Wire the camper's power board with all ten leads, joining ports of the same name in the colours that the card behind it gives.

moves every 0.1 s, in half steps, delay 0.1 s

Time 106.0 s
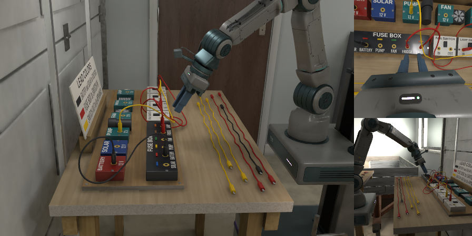C521 R503590513452588502480488597022e601506550

R525466546523478478500
R525474550525478478500
R524480555525478478500
R522486559525478478500
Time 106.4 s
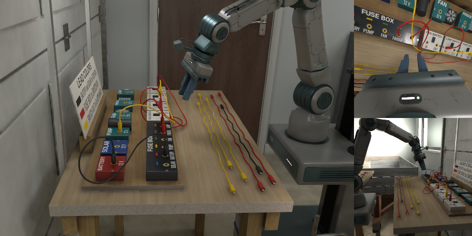C521 R508583523466593511462476589022e603504554

R518492561525478478500
R518496561525478478500
R518500561525478478500
R516504563523478480500
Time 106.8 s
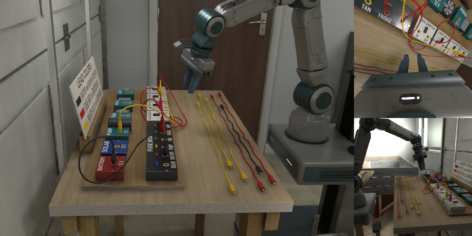C521 R512581535478595523444468577022e603504555

R516506563523478480500
R516506563525478478500
R516506561525476478500
R514510561525478478500
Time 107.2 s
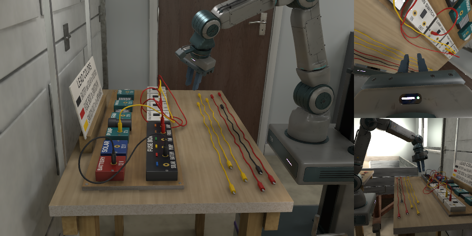C521 R516583548487592536428466561022e602504557

R516510561525478480500
R516514561525478478500
R518518559525478478500
R516524557525478478500
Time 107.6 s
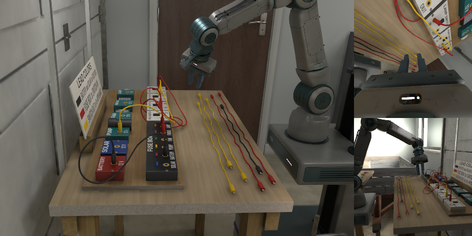C521 R519585561494586550414470542022e601505557

R516526555525478480500
R516530555525478480500
R515532553525478478500
R515536549523478478500
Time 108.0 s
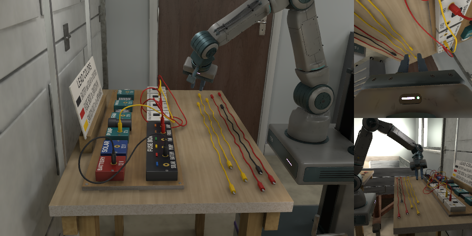C521 R523591573497576564405478523022e599506557

R515540547523476480500
R515544543525476480500
R515546541525478480500
R515548541521482481500
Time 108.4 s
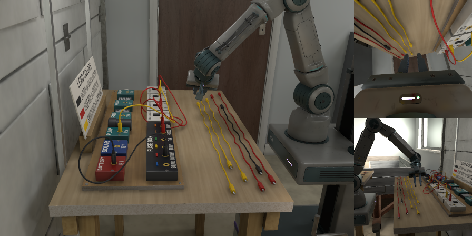C521 R526600582496564576401490504022e595507556

R515544539517484485500
R510528525509490491500
hold
hold
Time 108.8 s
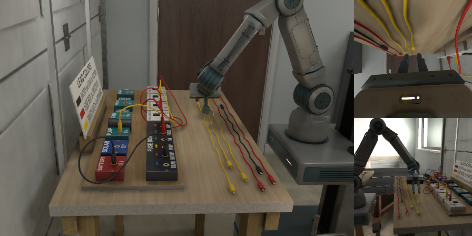C521 R528607589495557582400500494022e589510555

R500500500
R500502504
R496510530
R492520557
R492530561
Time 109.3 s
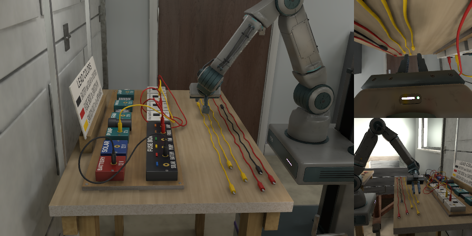C521 R528608591494557582400499494022e589510556

R495534546
R498532526
R499528514
R500518506
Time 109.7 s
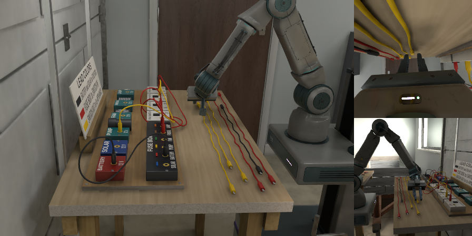C521 R526614601495557582400500494022e584512558

R500510502
hold
hold
R500504500500500500478
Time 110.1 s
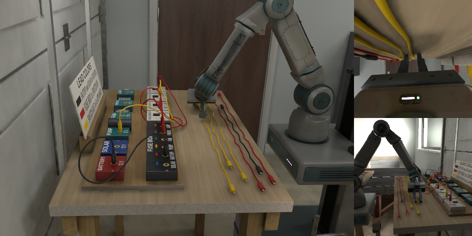C521 R526616602494557582400499494022e582513558

hold
hold
hold
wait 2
R498476496494506502500
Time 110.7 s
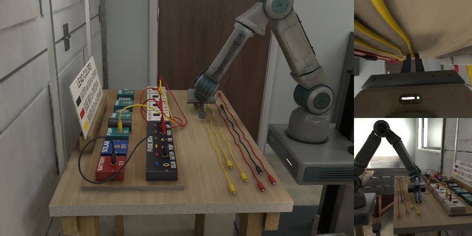C521 R526617601494556582400499493011e582514558

R489446491487512509500
R479428481481518515500
R470430476479520519500
R462432470477522522500
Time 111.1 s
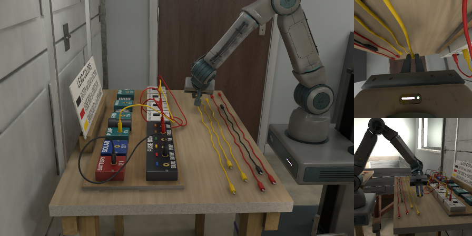C521 R523606599497564577400491503011e588510560

R462434468475522522500
R460438467475522520500
R458442465477522520500
R454448463477522522500
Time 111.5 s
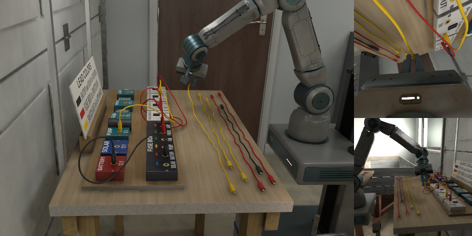C521 R515592592497576565405478522011e594507562

R451456459475522522500
R449462457475522522500
R447468453475522522500
R447476453477522520500
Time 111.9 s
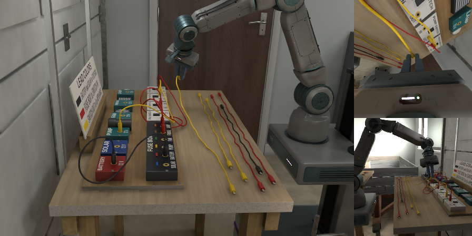C521 R505583584494586551414469541011e592508562

R445484453477522520500
R445490451475522522500
R445492451475522522500
R445494453475522522500
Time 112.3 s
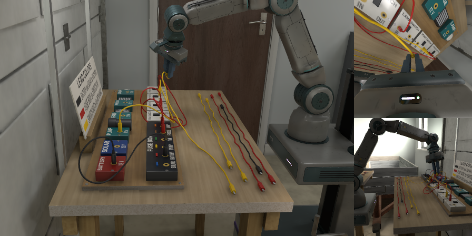C521 R494580574488592537427466560011e587510561

R445496451475522522500
R447496451475522522500
R447496451477522522500
R447498453477522522500
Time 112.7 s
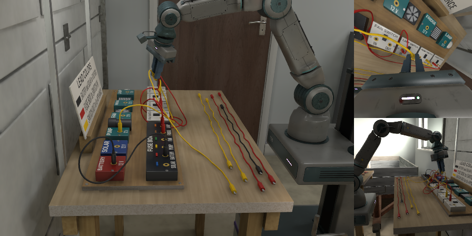C521 R482579564478595524443468576011e582513561

R449498453475522522500
R449496453475522522500
R449498453475522522500
R449504453475522522500
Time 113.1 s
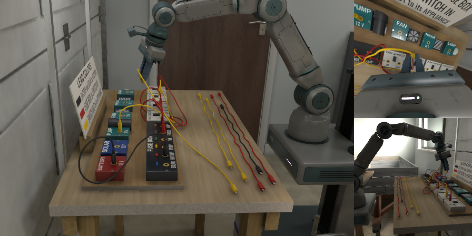C521 R471578554467594512461475589011e578516559

R449510455475522522500
R451522457475522522500
R457534463477522522500
R470550474477522522500
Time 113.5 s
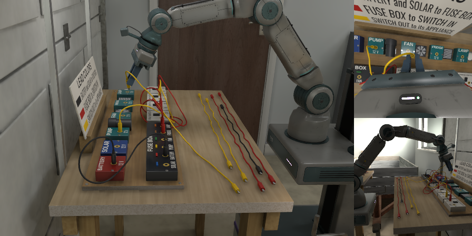C521 R461581545454589502479487597011e574519558

R481562485477522520500
R492568495483516513500
R498568500491508509500
R500546502
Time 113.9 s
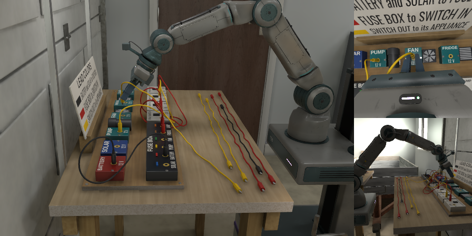C521 R457592542444583497492498600011e573520556

hold
hold
hold
R502512500
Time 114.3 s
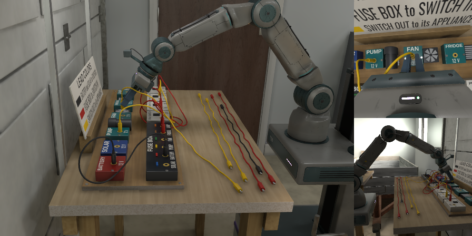C521 R457598542442582497493499600011e572521556

R502522500
R502524500
R500516500
R502514500
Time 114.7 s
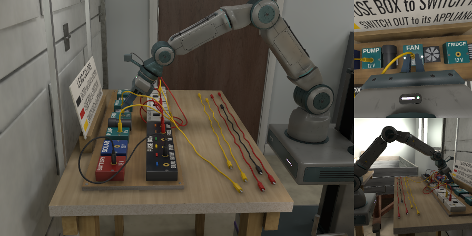C521 R457602542442582497493499600011e571521556

R500514500
R502512502
hold
hold
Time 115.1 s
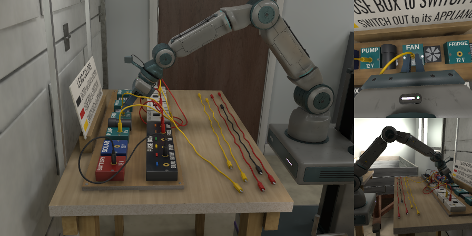C521 R457603542441581497493499600011e571522555

R500516500
R502524500
R502528500
R502534500
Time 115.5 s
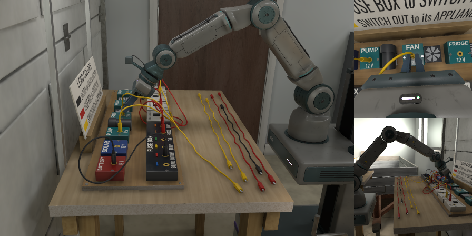C521 R457604542441580497493499600011e571522555

R500534500
hold
hold
R502510500
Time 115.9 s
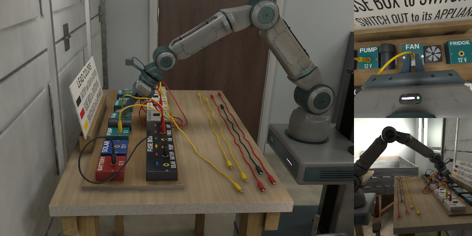C521 R457605542440580496493499600011e570522555

R502498500
R502494500
hold
hold
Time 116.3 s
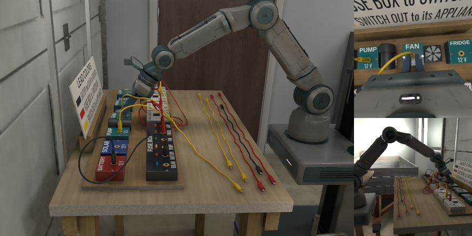C521 R457605542442582497493499600011e570522555

R502494500500500500511
hold
hold
hold
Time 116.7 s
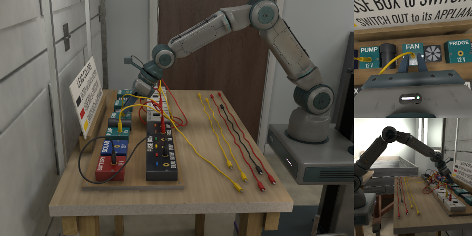C521 R457604542442582497493499600022e571522555

hold
hold
R520472499500502498500
R542442493498504496500
R557424482491508487500
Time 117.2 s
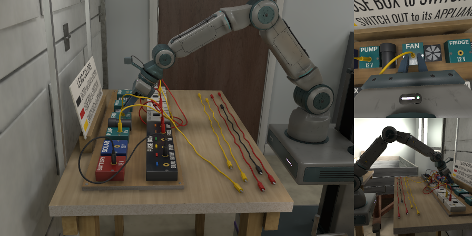C521 R458603542443582497494499600022e572521555

R558432470484516475500
R558440460482520469500
R559446450482520469500
R560458442482520469500
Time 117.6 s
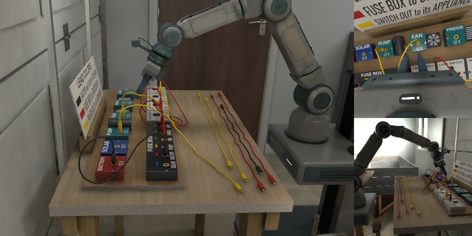C521 R470588536454589494504509600022e581515555

R562470436482520467500
R562482430482520467500
R559492426482520469500
R559500424480520469500
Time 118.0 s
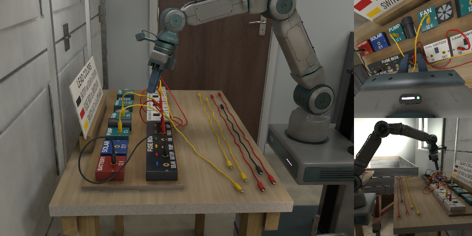C521 R483581523474596487522519596022e583514553

R559504424480520469500
R557506424482520469500
R557506424482520469500
R557504424480520469500
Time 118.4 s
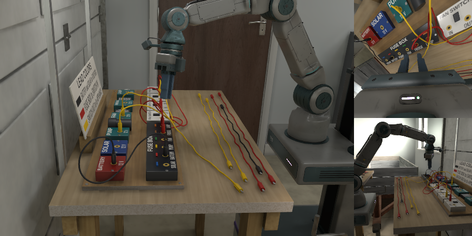C521 R495582507492597476540525588022e582515550

R559504424480520469500
R559506424482520469500
R557506424482520469500
R557508426482520469500
